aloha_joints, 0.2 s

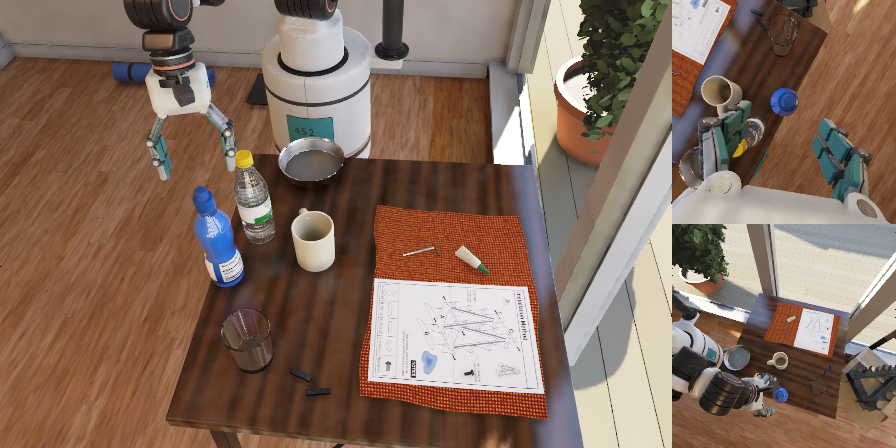R joints 10 13 117 8 75 -28, 634 -68 259, 28 9 -96, 30 -95 0, 96. Torso joints 231. Camera 1258 294 853, -65 -14 -75, -16 99 -5
[0.169, 0.235, 2.049, 0.139, 1.305, -0.491, 0.80, 0.231]

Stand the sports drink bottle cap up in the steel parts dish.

[0.169, 0.242, 2.056, 0.139, 1.306, -0.491, 0.80, 0.231]
